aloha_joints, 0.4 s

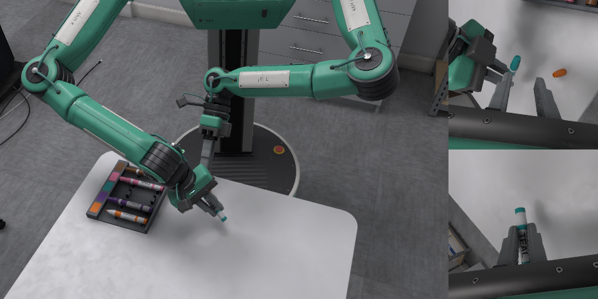R joints 56 36 -76 93 -96 56 24, 588 -68 73, 3 56 -83, 40 -77 -50, 13. L joints 80 6 -116 115 22 -83 21, 486 -90 124, 70 -20 -68, -66 18 -73, 32. Torso joints 657. Base. Camera 1247 -63 1026, -67 2 -74, 2 100 0
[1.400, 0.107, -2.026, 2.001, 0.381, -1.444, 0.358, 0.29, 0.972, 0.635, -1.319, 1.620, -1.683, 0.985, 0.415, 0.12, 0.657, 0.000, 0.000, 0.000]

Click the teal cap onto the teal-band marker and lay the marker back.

[1.250, 0.195, -1.901, 1.981, 0.354, -1.388, 0.629, 0.29, 0.868, 0.917, -1.306, 1.809, -1.686, 0.829, -0.148, 0.00, 0.656, 0.000, 0.000, 0.000]
